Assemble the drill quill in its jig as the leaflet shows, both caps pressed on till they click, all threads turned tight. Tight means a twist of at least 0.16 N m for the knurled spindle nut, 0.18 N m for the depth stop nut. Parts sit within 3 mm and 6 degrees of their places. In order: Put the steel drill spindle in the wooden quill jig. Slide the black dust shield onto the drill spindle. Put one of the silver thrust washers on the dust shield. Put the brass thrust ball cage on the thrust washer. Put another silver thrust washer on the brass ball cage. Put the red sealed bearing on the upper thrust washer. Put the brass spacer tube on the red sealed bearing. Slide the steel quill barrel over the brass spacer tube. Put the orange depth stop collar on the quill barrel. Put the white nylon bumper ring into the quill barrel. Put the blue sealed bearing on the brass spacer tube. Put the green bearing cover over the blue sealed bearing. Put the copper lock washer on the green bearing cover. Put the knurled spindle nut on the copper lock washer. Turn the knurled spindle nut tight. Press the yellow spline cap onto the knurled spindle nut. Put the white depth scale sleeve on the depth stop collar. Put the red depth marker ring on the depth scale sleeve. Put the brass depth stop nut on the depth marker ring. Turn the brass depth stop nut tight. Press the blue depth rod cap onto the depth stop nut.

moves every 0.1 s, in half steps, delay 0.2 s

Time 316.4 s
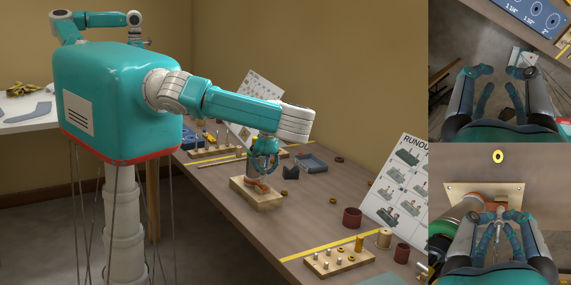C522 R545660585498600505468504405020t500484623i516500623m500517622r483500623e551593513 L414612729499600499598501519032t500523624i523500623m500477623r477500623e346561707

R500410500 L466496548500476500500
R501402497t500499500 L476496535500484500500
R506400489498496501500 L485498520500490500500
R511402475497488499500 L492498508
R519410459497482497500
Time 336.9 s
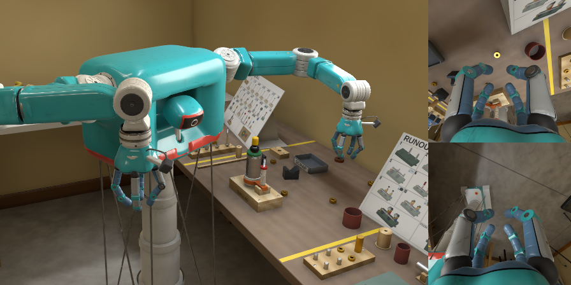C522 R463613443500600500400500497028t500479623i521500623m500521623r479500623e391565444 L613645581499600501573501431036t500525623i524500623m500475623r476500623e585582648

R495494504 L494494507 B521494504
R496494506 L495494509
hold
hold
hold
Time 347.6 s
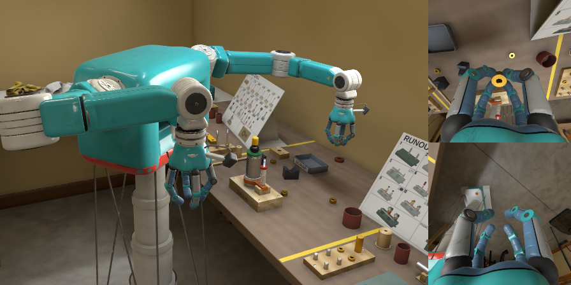C522 R491613450500600500405500468028t500479623i521500623m500521623r479500623e419566431 L606641607500600501588500453020t500516623i517500622m500482623r483500622e562586658

B469511603
B472513597
B475515589
B478517580
L504498498 B481518571
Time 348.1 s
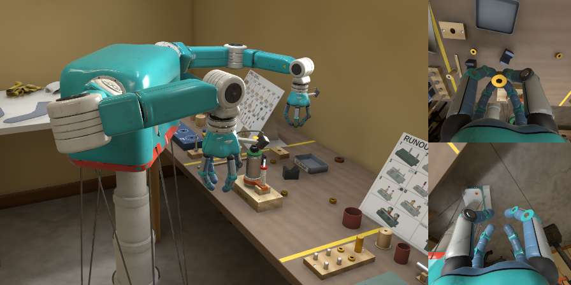C522 R506612467500600500417500444028t500479623i521500623m500521623r479500623e442566430 L577641648500600500597500477020t500516623i517500623m500482623r483500622e520586688

L501496497 B485519561
R499498498 B490521549
hold
R500498500500502500500 L502500499
R499498498 L503500497
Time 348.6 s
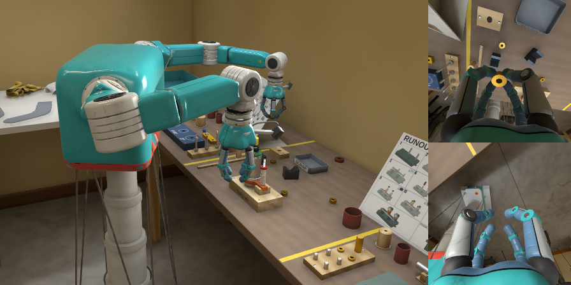C522 R514612477500600500425500433028t500479623i521500623m500521623r479500623e458566432 L559640666500600501600500491020t500516623i517500623m500482623r483500622e494586699

L498494495
hold
hold
hold
R499498498
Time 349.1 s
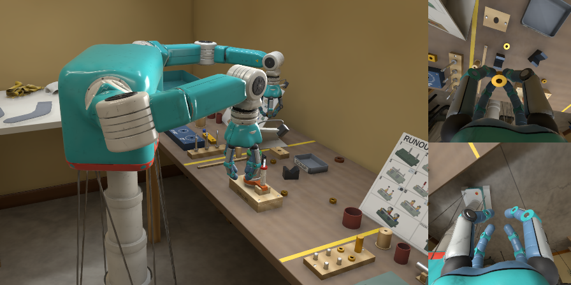C522 R517612480500600500427500432028t500479623i521500623m500521623r479500623e463566433 L557640670500600501600500494020t500516623i517500623m500482623r483500622e491586700

L497496499
hold
L497496497 B500500500
L496494480500498500500
L494490461500496500500
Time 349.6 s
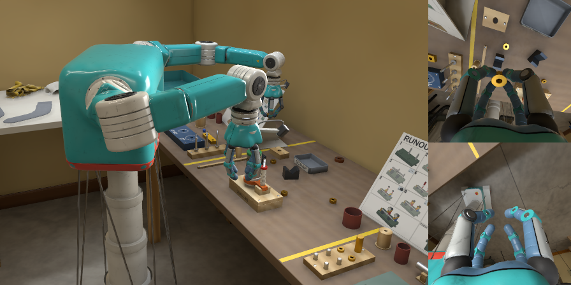C522 R517612479500600500427500432028t500479623i521500623m500521623r479500623e462566433 L557641670500600500600500494020t500516623i517500623m500482623r483500622e491586700

R499498503 L482482440500494500500
R497496503 L478476425499492498500
L480478410500492500500
L483478402500492500500
L482476399498492501500
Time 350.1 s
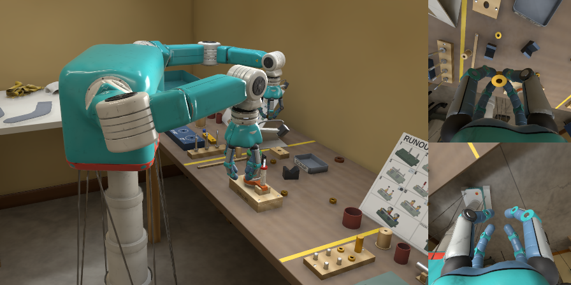C522 R517612480500600500427500432028t500479623i521500623m500521623r479500623e463566433 L555637655500600500600500499020t500516623i517500623m500482623r483500622e495585697

R495496498 L479476398498492501500
L481476397500492500500
R497498497 L482480394500492500500
L483484396500492500500
L483484396498492501500
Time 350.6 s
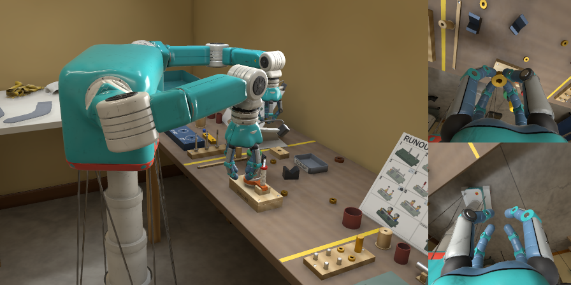C522 R517612480500600500427500432028t500479623i521500623m500521623r479500623e463566433 L550632628500600501600500507020t500516623i517500623m500482623r483500622e503585686

R496496500 L482486399497492499500
L479492398499492498500
L480498400500492500500
L482508405500492500500
L486524428500492500500
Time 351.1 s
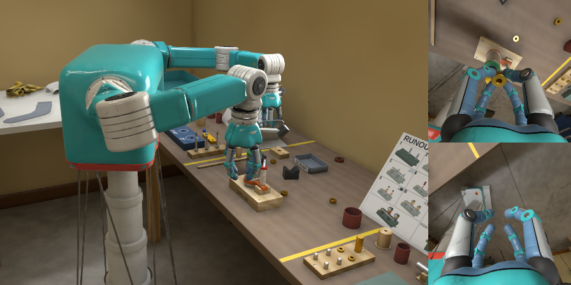C522 R517612479500600500427500432028t500479623i521500623m500521623r479500623e462566433 L545630600500600500599500514020t500516623i517500623m500482623r483500622e511584667

L490538452498494501500
L494540476
L497534493
L497520499499500498500
L498508501
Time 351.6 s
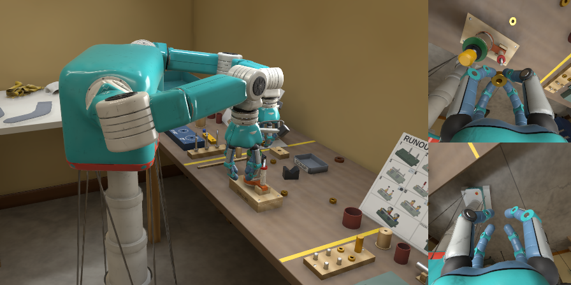C522 R517613479500600500427500432028t500479623i521500623m500521623r479500623e462566433 L542638586499600500598501519020t500516623i517500623m500482623r483500622e513588653

hold
R498498501
L498498501
hold
hold
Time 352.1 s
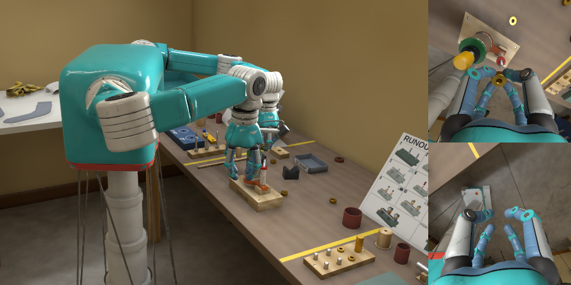C522 R517613479500600500427500432028t500479623i521500623m500521623r479500623e462566433 L542640586500600500598500519020t500516623i517500623m500482623r483500622e513589653

L500500500
L502512499
L504526498502500499500
L504530498
L502526499
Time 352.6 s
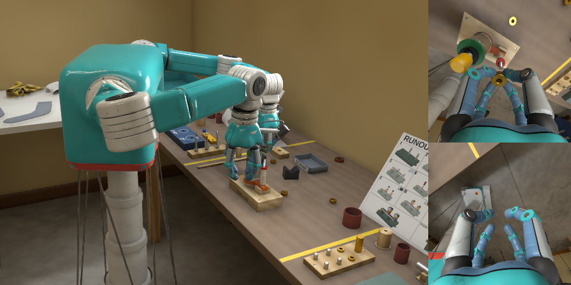C522 R517613479500600500427500432028t500479623i521500623m500521623r479500623e462566433 L543643586500600500598500519020t500516623i517500623m500482623r483500622e513590653

L500520500
L500516500500500500500
L497516499
L497518499
L498516501
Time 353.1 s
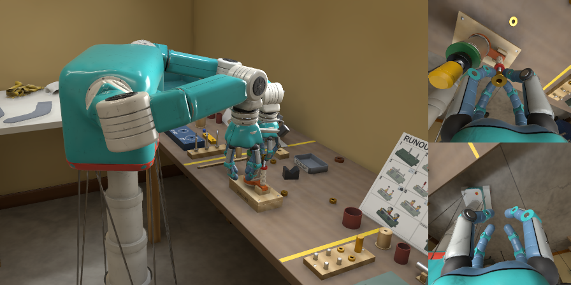C522 R517613479500600500427500432028t500479623i521500623m500521623r479500623e462566433 L544649586500600500598500519020t500516623i517500623m500482623r483500622e513594652

L498514501
L498512501
L498510501
hold
L498502501
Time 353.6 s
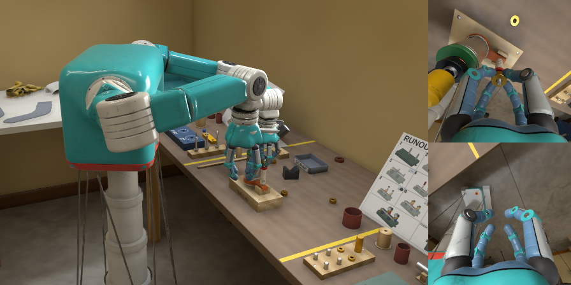C522 R517613479500600500427500432028t500479623i521500623m500521623r479500623e462566433 L544654586500600500598500519020t500516623i517500623m500483623r483500622e512596652

hold
hold
L498502501501506502500
L497502499501518502500
L497502499500552500500
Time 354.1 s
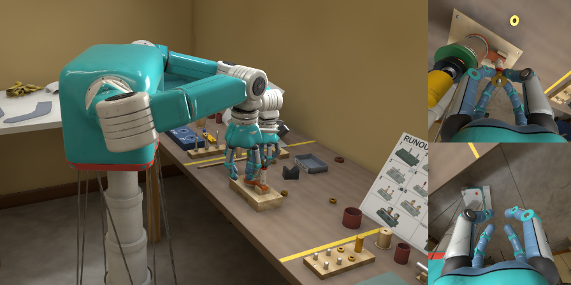C522 R517613479500600500427500432028t500479623i521500623m500521623r479500623e462566433 L544654586500600500598500519020t500516623i517500623m500483622r483500622e512596651

L498502501500584500500
L498500501500602500500
L500500500500606500500
L498502501500608500500
L498500501502606499500
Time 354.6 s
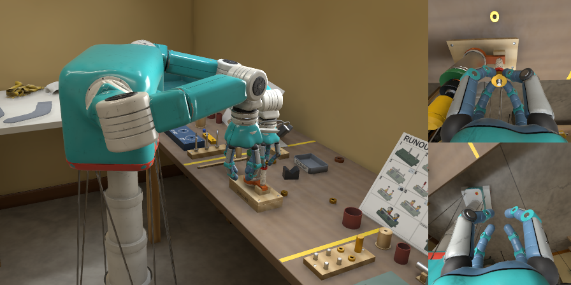C522 R517613479500600500427500432028t500479623i521500623m500521623r479500623e462566433 L544654586500600500590500456020t500516623i517500623m500483622r484500622e512595651

L500500500502606499500i479499488r520499489
L500500500500608500500
L498500501501608502500
L498500501501606502500
L500500500500606500500
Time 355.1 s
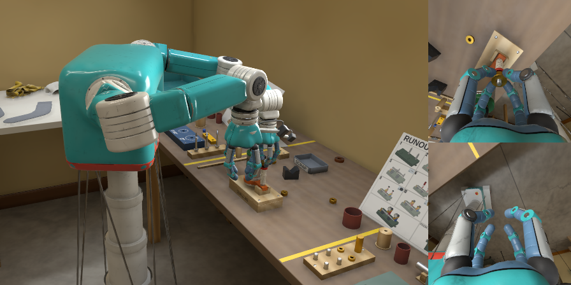C522 R517613479500600500427500432028t500479623i521500623m500521623r479500623e462566433 L544654586500600500514500401020t500516623i517500622m500483622r483500622e513592651

L500500500500606500500
L500500500500606500500
L500500500500606500500
L498500501500606500500
L498500501500608500500
